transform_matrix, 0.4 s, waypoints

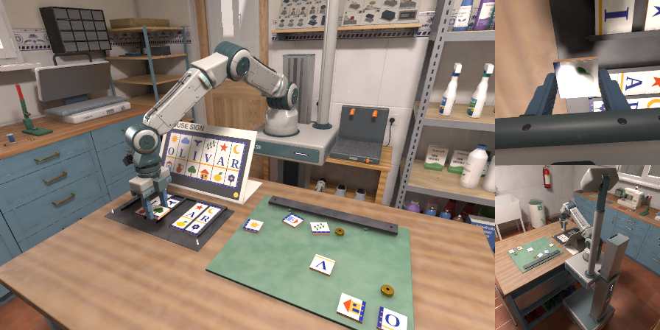R 694 -142 76, 0 0 -100, -100 -2 0, 49. Base. Camera 1148 423 531, -79 -44 -43, -47 88 -3
matrix: 0.020 -1.000 0.004 0.694 -1.000 -0.020 0.004 -0.142 -0.004 -0.004 -1.000 0.076; gripper: 0.049
base: 0.000 0.000 0.000

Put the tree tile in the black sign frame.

matrix: 0.045 -0.999 0.002 0.710 -0.999 -0.045 0.004 -0.202 -0.004 -0.002 -1.000 0.051; gripper: 0.039
